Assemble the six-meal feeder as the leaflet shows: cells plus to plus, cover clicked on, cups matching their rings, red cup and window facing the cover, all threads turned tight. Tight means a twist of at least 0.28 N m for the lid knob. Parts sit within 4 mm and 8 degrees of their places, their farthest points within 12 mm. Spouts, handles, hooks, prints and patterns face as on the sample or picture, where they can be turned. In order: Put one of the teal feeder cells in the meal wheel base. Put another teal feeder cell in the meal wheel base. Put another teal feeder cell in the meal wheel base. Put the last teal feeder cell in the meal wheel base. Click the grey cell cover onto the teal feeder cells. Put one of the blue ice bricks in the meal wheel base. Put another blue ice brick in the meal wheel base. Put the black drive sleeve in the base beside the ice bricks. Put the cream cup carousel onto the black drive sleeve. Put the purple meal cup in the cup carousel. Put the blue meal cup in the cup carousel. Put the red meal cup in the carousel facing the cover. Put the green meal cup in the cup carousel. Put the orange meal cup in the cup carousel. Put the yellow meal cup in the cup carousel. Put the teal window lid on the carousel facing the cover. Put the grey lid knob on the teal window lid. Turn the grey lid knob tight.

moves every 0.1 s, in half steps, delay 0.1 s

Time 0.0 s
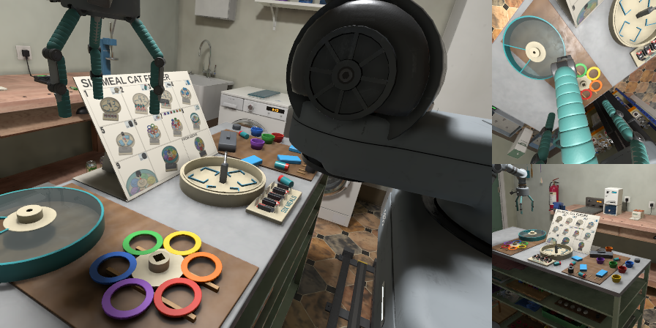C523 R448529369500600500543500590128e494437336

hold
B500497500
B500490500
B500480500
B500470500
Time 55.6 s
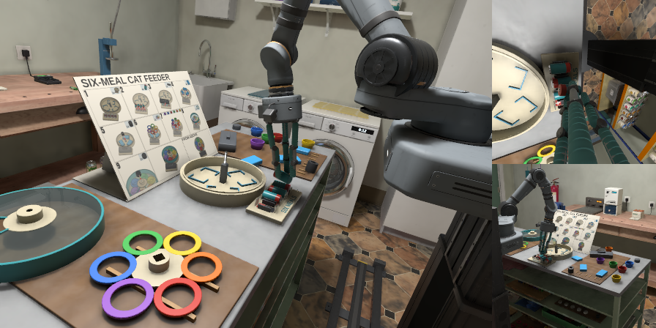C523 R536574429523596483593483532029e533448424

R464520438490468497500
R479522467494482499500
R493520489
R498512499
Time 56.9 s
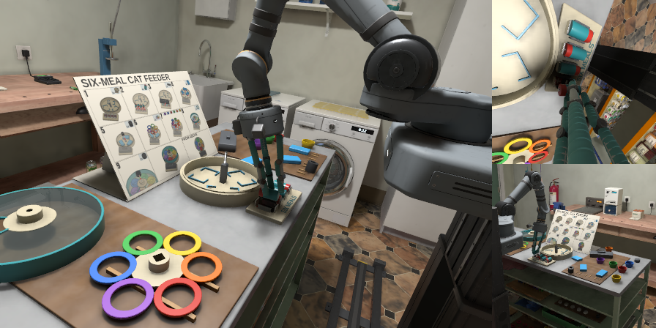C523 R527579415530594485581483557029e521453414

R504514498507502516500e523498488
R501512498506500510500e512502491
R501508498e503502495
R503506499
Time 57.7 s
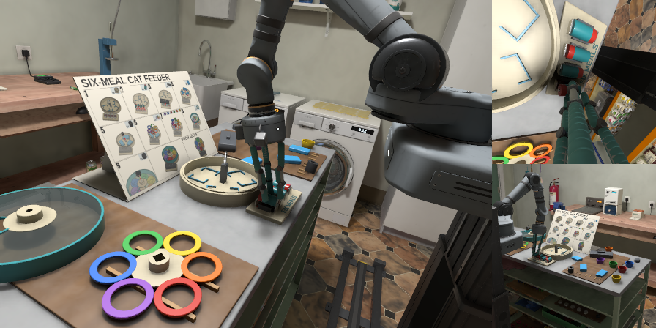C523 R527583415529595486581484556029e520456414

R501510498
R501510498
R500510500
hold
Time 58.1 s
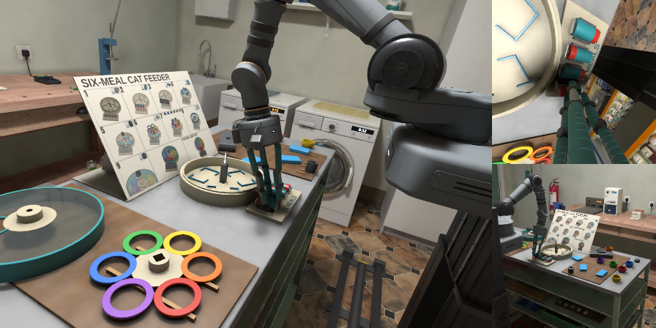C523 R527585415530594485581483556028e519458415

hold
hold
R500502500500500500510
R500502500500500500506
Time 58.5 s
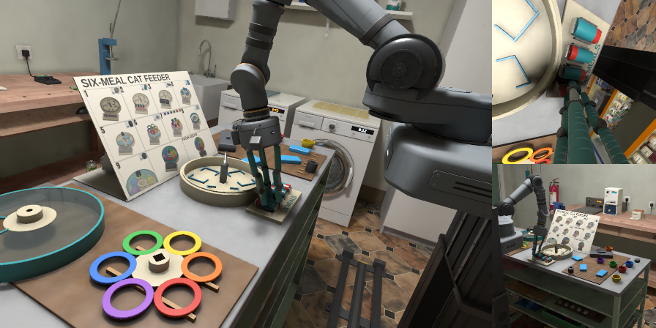C523 R527585415530594485581483556028e519459416

hold
hold
R500496500
R500486500
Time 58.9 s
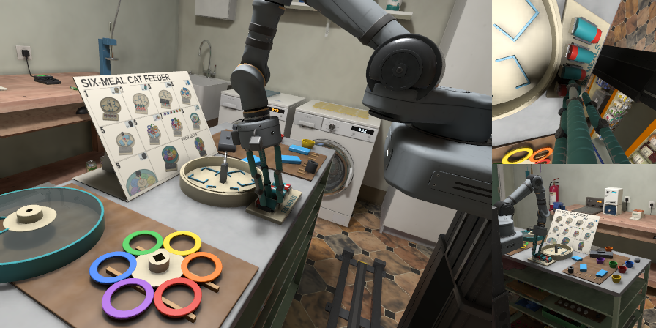C523 R527585415530594485581483556034e519459416

R500484500
hold
hold
hold
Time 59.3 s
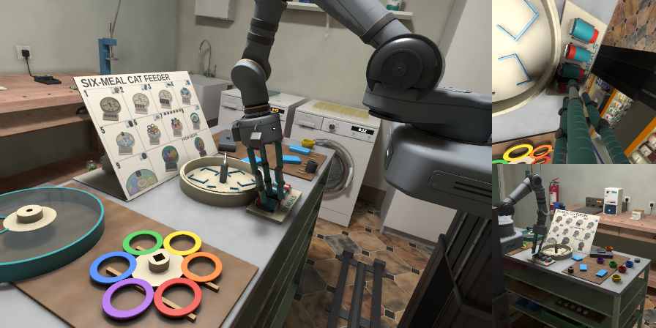C523 R527583415530594485581483556035e520457415

R500500500500500500479
hold
hold
hold
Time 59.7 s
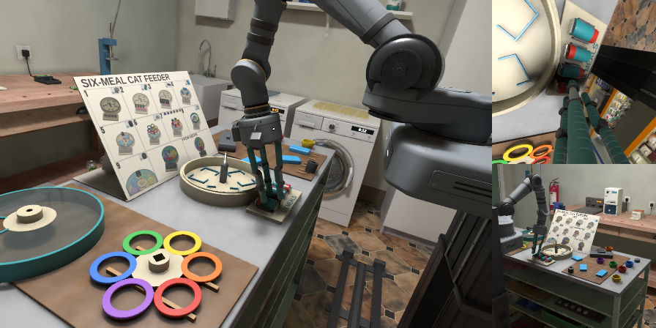C523 R527583415530594485581483556030e520457415

hold
hold
hold
R500506500
R500514500
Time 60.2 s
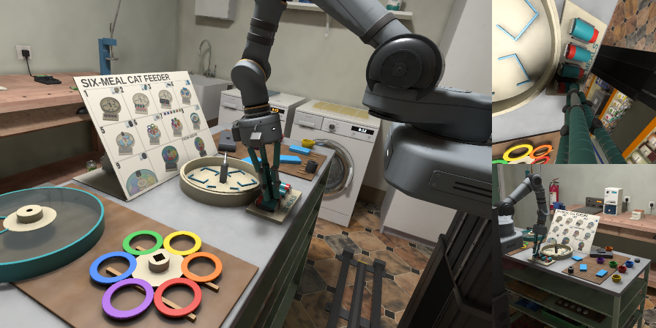C523 R527583415530594485581483556014e520457415

R500516500
R500516500
R500520500
R500524500
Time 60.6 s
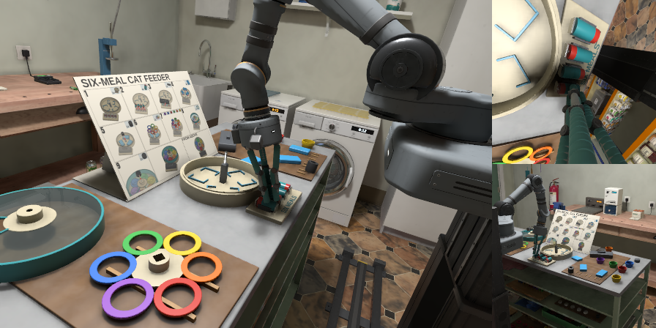C523 R527585415530594485581483556013e519458415

hold
R500520500
R500512500
R500502500
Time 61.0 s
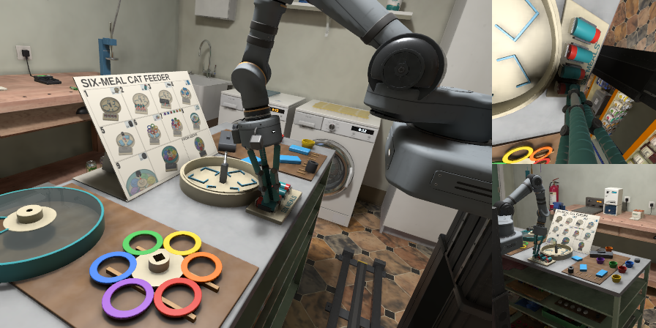C523 R527585415530594485581483556014e519458415

R500500500
hold
hold
R500478500500500500540
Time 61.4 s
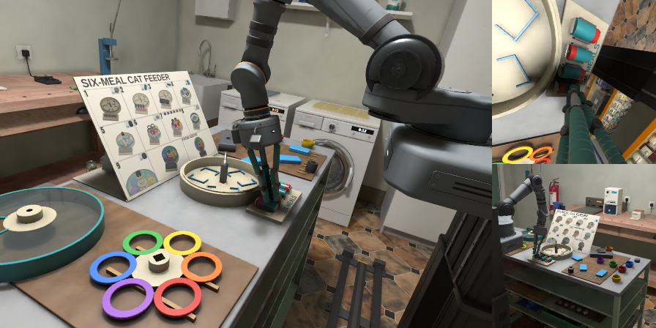C523 R527584415530594485581483556014e519458415

R500454504500502500540
R495436520503512502540
R489432540508526502540
R480454567513542505540
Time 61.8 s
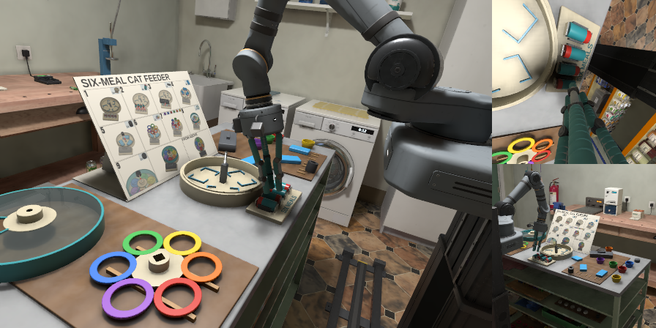C523 R527576417529595485583483553025e524451414

R472482590517556507540
R469496598516562509540
R468500599515564511536
R469500598513564510500
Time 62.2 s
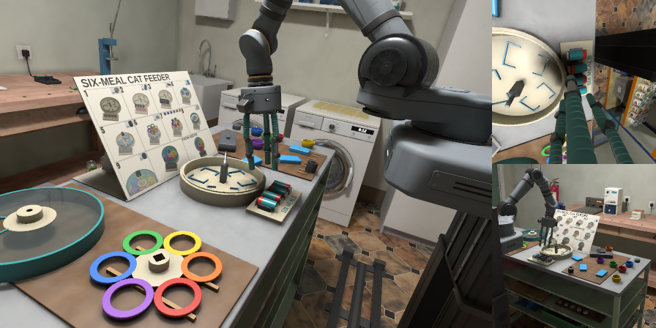C523 R521569434518597486598484515060e530448421

R471500599510564510500
R468500599509562512500
R469500598508562514500
R469500598505564515500
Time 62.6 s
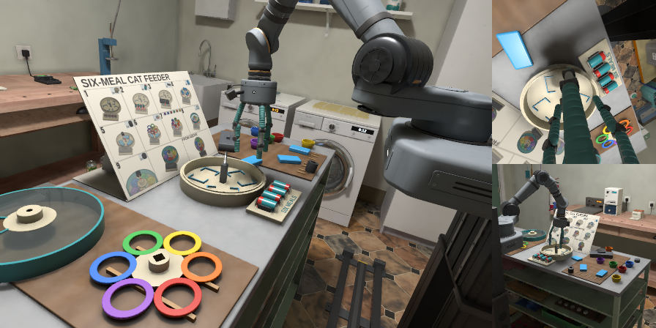C523 R515570456505599488594492467087e533451433

R470500596502564513500
R469500598501562514500
R468500599498562515500
R468498599495564516500
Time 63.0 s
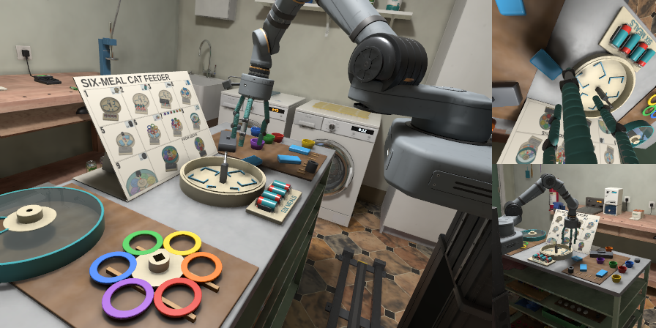C523 R508570477491599491568500426087e536456445

R468498597495564518500
R468500597493562517500
R468500597490560517500
R468498597487560518500
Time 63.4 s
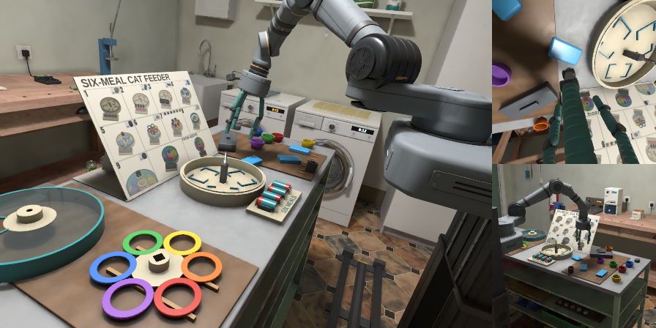C523 R501569499476597494525500403087e539464459

R469498598485562519500
R469500598483560518500
R470502593483556518500
R471510578484546516500
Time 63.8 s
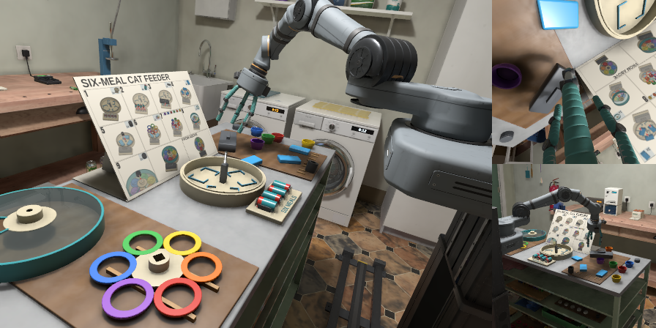C523 R495569520463593497479488403087e543476473

R479520557488534514500
R487522531495520509500
R493518512500508504500
R495510501
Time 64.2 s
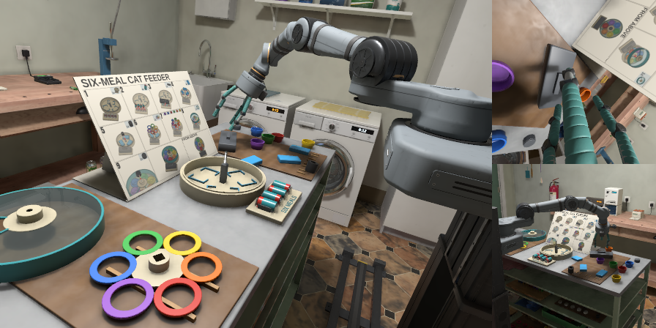C523 R491573533455589499456476414087e546488482

hold
hold
hold
hold
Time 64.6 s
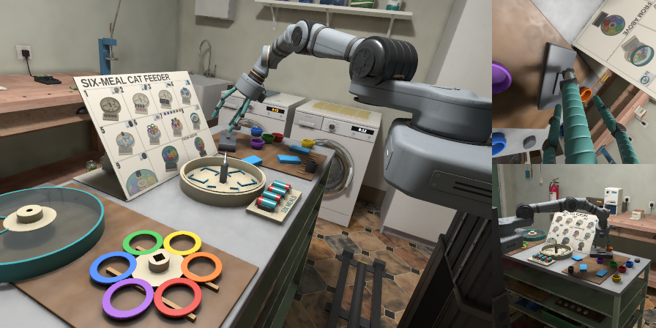C523 R490574534454589499455476414087e546489482

R503512502502498501500
R507524504503498502500
R507530504
R502526501
